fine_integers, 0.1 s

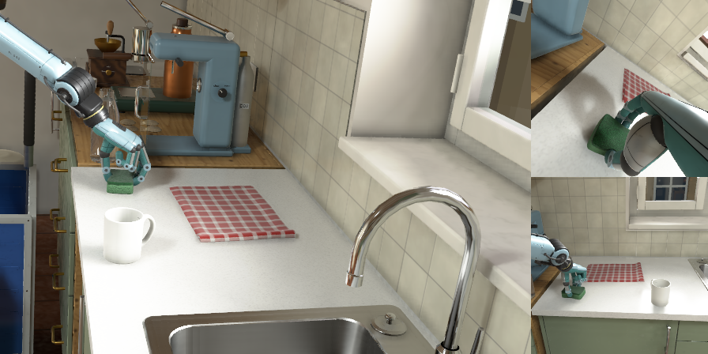R 458 499 29, 0 0 -100, 17 99 0, 46, tips 18 23 148, 28 87 149, 7 86 149, -12 48 72, -25 48 65. Camera 2249 284 711, -89 30 -34, 28 95 11
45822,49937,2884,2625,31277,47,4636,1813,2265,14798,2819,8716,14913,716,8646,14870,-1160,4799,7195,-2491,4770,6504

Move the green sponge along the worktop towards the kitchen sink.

45819,49938,2869,2624,31278,46,3183,1821,2618,14769,2812,8403,14882,707,8298,14769,-1165,4903,6990,-2491,4870,6304
